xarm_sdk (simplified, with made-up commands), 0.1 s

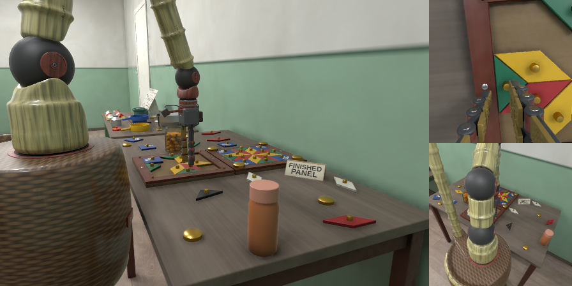R 348 317 73, 1 0 -100, -29 96 0, 25. Base. Camera 373 -723 371, 6 97 -23, 100 -6 0
arm.set_servo_cartesian([347.6, 317.4, 73.3, 180.0, 0.3, -163.4])
arm.set_gripper_position(158)
base.move(0.0, 0.0, 0.0)

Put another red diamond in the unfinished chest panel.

arm.set_servo_cartesian([380.5, 287.7, 94.7, 180.0, 0.3, -163.4])
arm.set_gripper_position(234)
base.move(0.1, -0.1, 0.0)
